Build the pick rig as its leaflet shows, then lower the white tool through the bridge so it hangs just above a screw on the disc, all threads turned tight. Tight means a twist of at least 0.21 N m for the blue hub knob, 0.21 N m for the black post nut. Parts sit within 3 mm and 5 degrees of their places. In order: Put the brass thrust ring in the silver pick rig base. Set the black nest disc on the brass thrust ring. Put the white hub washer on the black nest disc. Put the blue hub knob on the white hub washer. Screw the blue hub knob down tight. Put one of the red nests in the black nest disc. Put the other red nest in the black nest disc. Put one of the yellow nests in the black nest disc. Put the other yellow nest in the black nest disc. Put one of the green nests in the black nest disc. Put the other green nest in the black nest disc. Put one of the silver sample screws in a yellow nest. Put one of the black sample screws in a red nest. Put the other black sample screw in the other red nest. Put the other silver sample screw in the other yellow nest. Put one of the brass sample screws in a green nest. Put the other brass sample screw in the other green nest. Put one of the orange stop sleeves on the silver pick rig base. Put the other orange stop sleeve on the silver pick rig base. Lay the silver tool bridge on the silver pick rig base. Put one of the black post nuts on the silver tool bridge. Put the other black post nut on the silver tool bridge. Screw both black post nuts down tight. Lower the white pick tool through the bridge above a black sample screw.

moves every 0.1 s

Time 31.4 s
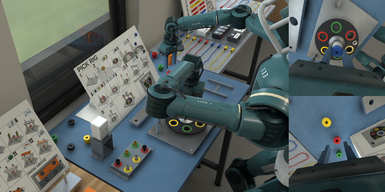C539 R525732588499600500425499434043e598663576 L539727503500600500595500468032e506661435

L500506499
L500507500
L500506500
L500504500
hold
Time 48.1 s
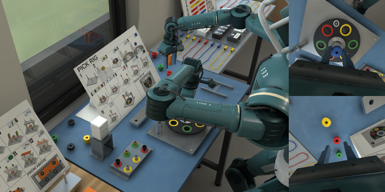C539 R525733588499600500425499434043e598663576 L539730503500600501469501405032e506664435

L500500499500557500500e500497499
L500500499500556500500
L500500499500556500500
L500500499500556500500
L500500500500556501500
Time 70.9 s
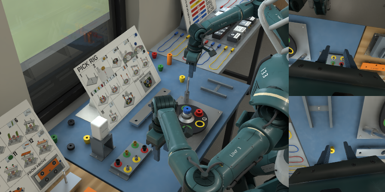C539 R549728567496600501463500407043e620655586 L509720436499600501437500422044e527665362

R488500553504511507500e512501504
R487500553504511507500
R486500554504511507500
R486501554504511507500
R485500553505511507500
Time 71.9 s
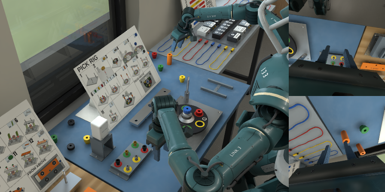C539 R534729624478595522429500430043e616662586 L509720436499600501437500422044e527665362

R489505530504506503500
R493504517503504502500
R496502506
hold
hold
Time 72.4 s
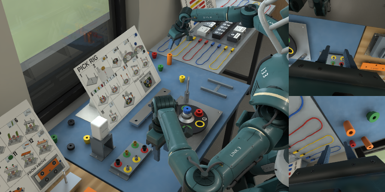C539 R531730630477594526425500433043e611665584 L509720436499600501437500422044e527665362

hold
B508504499
B522510497
B537517496
B544520495
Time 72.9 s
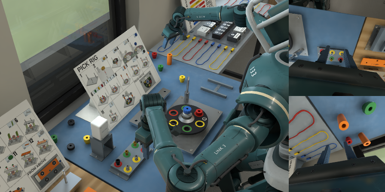C539 R521730632477594526425500434043e603665585 L497720439499600501437500423044e517665364

B544520495
B535516495
B521510497
hold
hold
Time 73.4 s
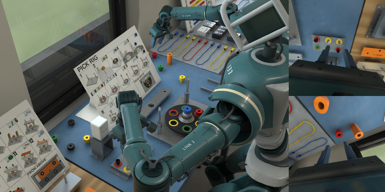C539 R509730635478594526424500435043e587665588 L482720442500600501436501423044e499665368

hold
hold
hold
hold
R496499498 L494495505499494499500
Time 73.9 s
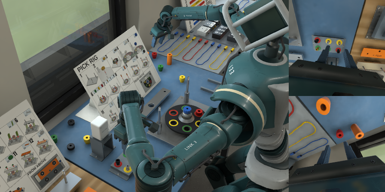C539 R510730635478594526424500435043e588665588 L483720442499600501436500423044e500665367

R492499495500499500500 L486489510499487498500
R491503495499498500500 L476482518498479496500
R493507496 L469477524497471495500
L465474528497467494500
L463475529498466494500
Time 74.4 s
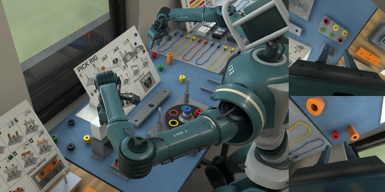C539 R506732633477594525425500434043e585667586 L468708454509600499479501402044e489660381

L462482530499466494500e482488536
L461490531500467494500e484489538
R500501500 L459496532500478496500
L457500532501490499500
L458506530
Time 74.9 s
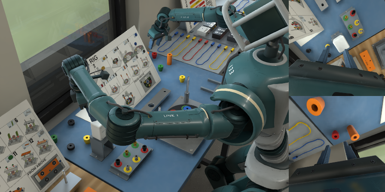C539 R506732633477594525425500434043e585667586 L447704472518598504520501402044e480655404

L462512527
L473525519
L484538511
L492547503
L497549500
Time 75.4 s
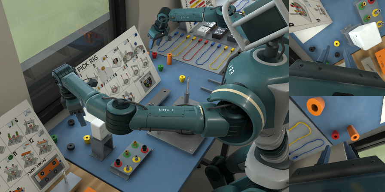C539 R506732633477594525425500434043e585667586 L437721479517598504520501402044e478662420

L500541499
L500528500
L500513500
hold
hold
L500500500
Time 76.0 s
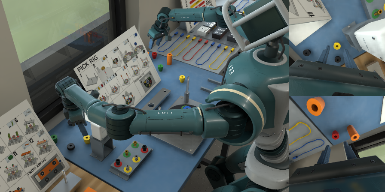C539 R506732633477594525425500434043e585667586 L437732479517598505519501402044e477668420

R500501500
R500507500
R500515500
R500523500
R500525500
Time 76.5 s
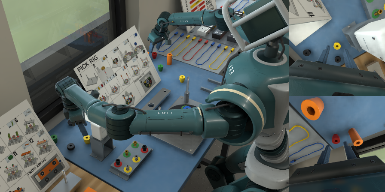C539 R506739633477594525425500434043e584670586 L437732479517598505519501402044e478668420

R500521500
R500515500
R500508501
R500503500
hold
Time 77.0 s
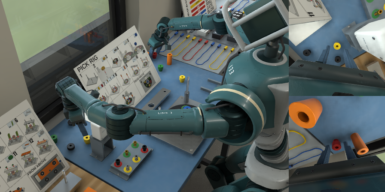C539 R506745633477594525425500434043e582674585 L437732479517598505519501402044e478668420

R500499500501500500471
hold
R500500500500500500500
hold
hold
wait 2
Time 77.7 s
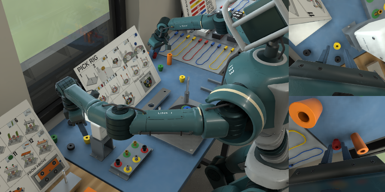C539 R506744634477594526425500434027e583673585 L437732479517598505519501402044e477668420

hold
R501491498
R504482495
R510478485
R515478472
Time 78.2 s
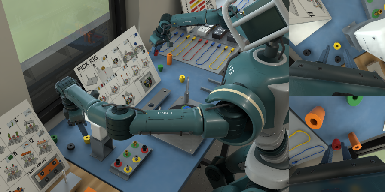C539 R508738630477594526425500434027e588668588 L437732479517598505519501402044e477668420

R518480461
R517482453
R515489450
R513493448
R511496447e506487500
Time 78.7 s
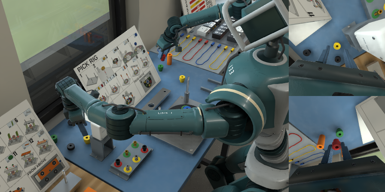C539 R517730603477594526425500433027e601659592 L437732479517598505519501402044e478668421

R509496446e502488499
R508496445
R507496446
R506496446
R505495446
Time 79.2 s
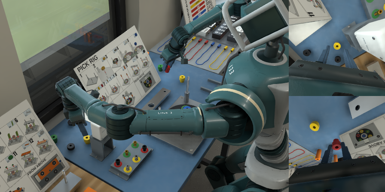C539 R521728574477594526425500434027e599655590 L437732479517598505519501402044e478668421

R505495447
R505496446
R505496446e472492487
R504497446e468492483
R503497447
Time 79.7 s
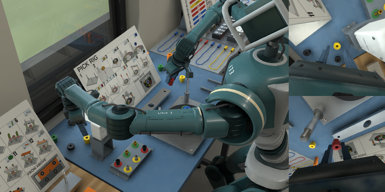C539 R523726545477594526425501434027e585651585 L437732479517598504519501402044e478668421

R503498446
R503502446
R503508447
R502511450
R501512457
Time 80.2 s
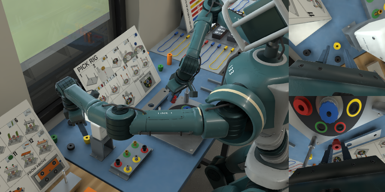C539 R524729517478594526425501434027e565652570 L437732479517598505519501402044e478668420

R501514471
R501515485
R501511495
hold
hold
hold
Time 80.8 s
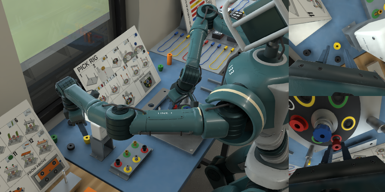C539 R524734511478594526425501434027e559656564 L437732479517598505519501402044e478668420

R499503500 L500508499
R499506500 L501516499e499503502
R500509500e498502498 L501523499
R500510500 L501524499
R500509500 L501521499
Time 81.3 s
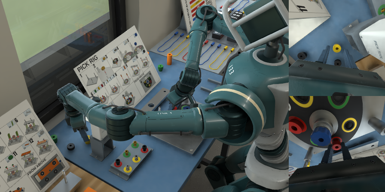C539 R524737511478594526425501434027e558658563 L437740479517598505519501402044e478671421

R500508500 L500516500
R500505500 L500508500
hold
hold
L500500500499500500470
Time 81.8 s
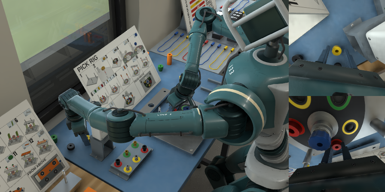C539 R524739511477594526425501434027e558659563 L437745479517598505519501402044e478673422

hold
hold
hold
hold
hold
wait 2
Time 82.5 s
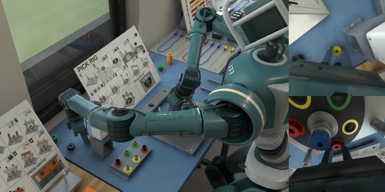C539 R524739511477594526425500434027e558659563 L437745479517599504519500402027e478673422

R500501500500500500513
hold
hold
hold
R500496500 L500495500
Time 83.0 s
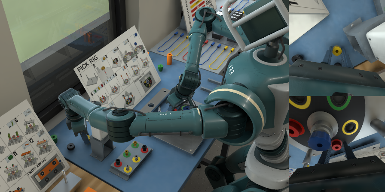C539 R524739511477594526425501434040e558659563 L437745479517599504519500402027e478673422

R500488500 L500487500
R499480504500500500503 L501475501
R497473512 L502465502
R496475524 L507460509
R496482538 L515462519
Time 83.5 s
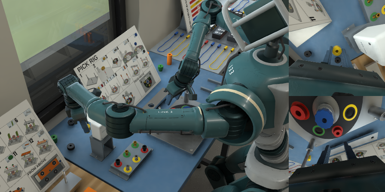C539 R523728519477594526425500433043e563653568 L440728481516599504519501402027e478666420

R498488548 L524467526
R501492552 L533473527
R505495552499499499500 L541479525
R509500551496496496500 L545486520
R512503551493493493500 L549489517
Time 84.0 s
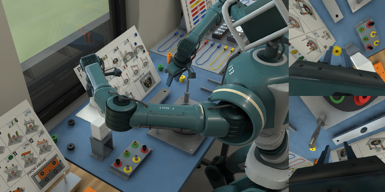C539 R525725543479595523427500431043e585651584 L458717492516599503519500402027e478660421

R515504549492491492500 L550491514
R518504548492490491500 L550491510
R521504547492491490500 L551490507e501491499
R522504544493491490500 L551490506e502488500
R522505540494492491500e524504505 L552491505e502489503
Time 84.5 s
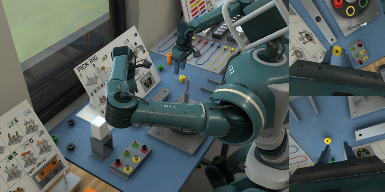C539 R536728571494600504441500419043e607656592 L488711497516599503519500402027e479655419

R517509531496494493500 L552491503e501493505
R510513519498496496500 L552490502e501492507
R505514508499498498500 L551495501
R501507503500499499500 L551503500
L550510499
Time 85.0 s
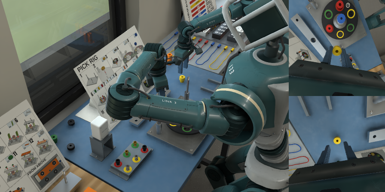C539 R540733578500600500445500416043e611658593 L515710497516599503519500402027e479651424

L551515499
L551516498e502499524
L551517497e504498528
L548516497
L546517497
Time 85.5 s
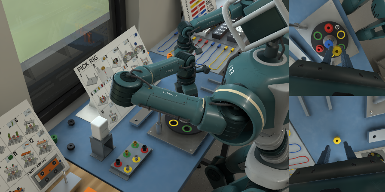C539 R540732578500600500445500416043e611658593 L542719495517599503519499402027e481651438

R500500500 L538522497
L526529498
L513531499
L504526500
L501517500
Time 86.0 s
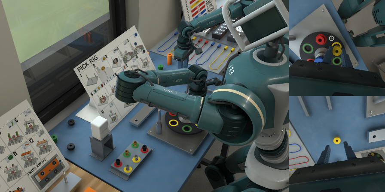C539 R540732578500600500445500416043e611658593 L552733494517598502519499402027e483658449

L500508500
hold
hold
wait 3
L499499500
hold
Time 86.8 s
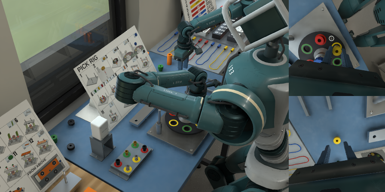C539 R540732578500600500445500416043e611658593 L551734494517598503519499402027e483660449

hold
hold
R500508500 L500503500
R500516499 L500507500e501500503
R500522499 L500509500
R500525500 L500509500
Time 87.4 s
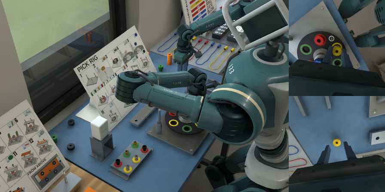C539 R540738578500600500445500416043e610660593 L551736494517599503519499402027e483660450

R500522500 L500510500
R500515500 L500510500
R500507500 L500506500
R500503500
L500500500
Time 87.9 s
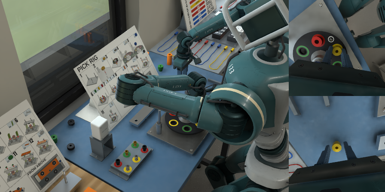C539 R540745578500600500445500416043e608663593 L552740494517598503519499402027e483662451

R500500500500500500471
hold
hold
hold
hold
